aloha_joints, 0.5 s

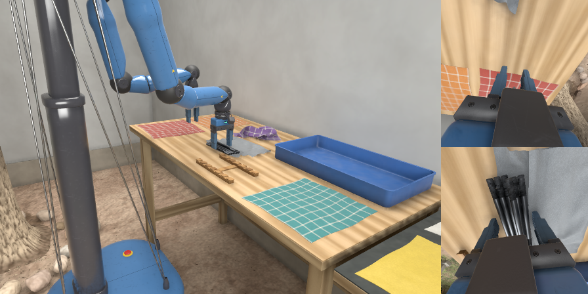R joints -21 14 73 0 -87 -71, 487 -59 22, -1 0 -100, 100 4 -1, 71. L joints -8 4 98 -1 -102 -82, 458 162 91, 1 1 -100, -100 0 -1, 31. Torso joints 781. Base. Camera -265 -1200 478, 52 79 -32, 84 -54 1
[-0.146, 0.070, 1.707, -0.009, -1.773, -1.429, 0.33, -0.366, 0.241, 1.268, 0.005, -1.516, -1.247, 0.76, 0.781, 0.000, 0.000, 0.000]

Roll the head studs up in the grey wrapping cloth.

[-0.146, 0.070, 1.706, -0.009, -1.772, -1.430, 0.33, -0.368, 0.244, 1.246, 0.005, -1.496, -1.245, 0.71, 0.781, 0.000, 0.000, 0.000]
